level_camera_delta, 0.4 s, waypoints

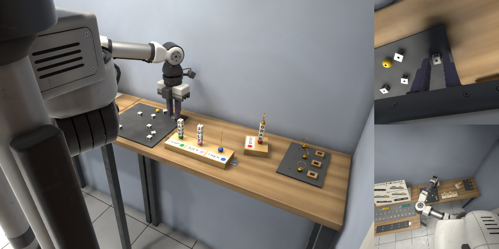R -52 489 879, 0 100 -1, 81 0 -59, 22. Base. Camera 1323, 0 52 85, 100 1 0

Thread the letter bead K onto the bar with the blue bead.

R500514500500499500500
